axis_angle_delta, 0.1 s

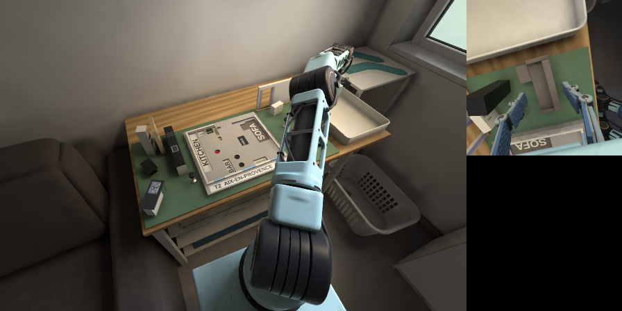R 521 -490 122, 0 0 -100, -100 -6 0, 80. Base. Camera -9 108 730, 58 -22 -78, -36 -93 0

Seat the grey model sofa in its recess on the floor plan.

position: 0.1 0.0 -0.5; rotation: -0.74 -0.49 0.45 0.1
